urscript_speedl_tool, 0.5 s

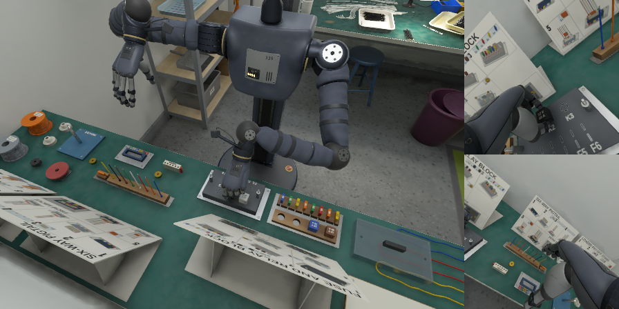R -286 469 616, 0 100 0, -37 0 -93, 96, tips 15 -12 123, 21 106 124, 4 106 125, -13 107 122, -28 104 102. L -16 732 411, -1 100 -2, 37 2 93, 11, tips 15 -29 124, 15 -65 125, 7 -45 63, -10 -43 56, -22 -41 51. Base. Camera 796, -1 79 62, 100 2 0

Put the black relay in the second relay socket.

speedl(in_tool([0.000, 0.000, 0.000, 0.00, 0.00, 0.00]), a=5) # right
rq_move(0) # right
set_thumb([0.000, 0.000, 0.000]) # right
set_index([0.000, 0.000, 0.000]) # right
set_middle([0.000, 0.000, 0.000]) # right
set_ring([0.000, 0.000, 0.000]) # right
set_little([0.000, 0.000, 0.000]) # right
speedl(in_tool([0.000, 0.000, 0.001, 0.00, 0.00, 0.00]), a=5) # left
rq_move(255) # left
set_thumb([0.000, 0.000, 0.000]) # left
set_index([0.000, 0.000, 0.000]) # left
set_middle([0.000, 0.000, 0.000]) # left
set_ring([0.000, 0.000, 0.000]) # left
set_little([0.000, 0.000, 0.000]) # left
set_base([0.000, 0.000, 0.000])
